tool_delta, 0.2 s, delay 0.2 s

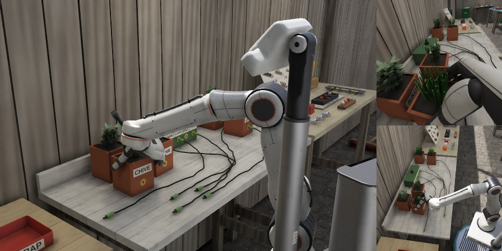R -199 610 1386, -48 76 44, 68 1 73, 136, tips 22 -16 175, 30 146 178, 5 147 178, -18 147 172, -40 145 147. Base. Camera 1573, 0 33 95, 100 0 0

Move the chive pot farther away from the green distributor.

R502501503500501500498t500505502i500498500m500497500r500496500l500498501 B500500500
